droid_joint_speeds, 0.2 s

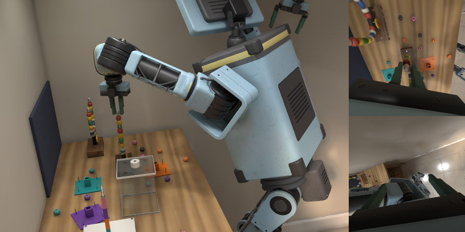R joints 163 -2 26 125 23 110 79, 31 -380 483, 35 -1 -94, -77 -57 -28, 110. L joints 144 28 -126 91 -60 72 159, 531 174 228, 0 -1 -100, -94 -34 0, 22. Torso joints 448. Base. Camera -442 1252 765, 51 -78 -37, -85 -52 -6

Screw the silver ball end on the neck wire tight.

[0.00, 0.00, 0.00, 0.00, 0.00, 0.00, 0.00, 0.00, 0.00, 0.01, 0.00, 0.01, -0.01, 0.00, -0.01, 1.00, 0.000, 0.000, 0.000, 0.00]
